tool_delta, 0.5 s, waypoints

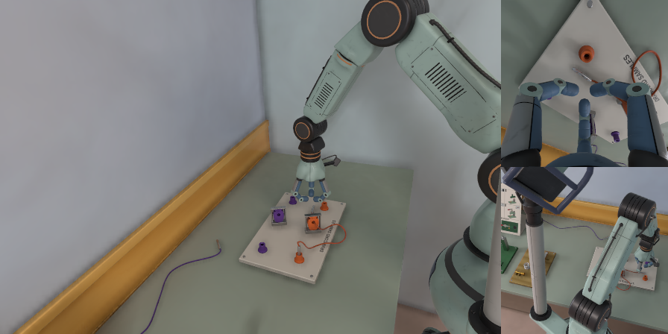R 136 597 862, 0 100 0, -20 0 -98, 19, tips 0 -18 133, 15 9 132, -15 9 132. Base. Camera 1460, -5 47 88, 100 10 0

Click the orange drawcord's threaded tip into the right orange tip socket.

R499500496500500458499t500500499i500500500m500500500 B500500500
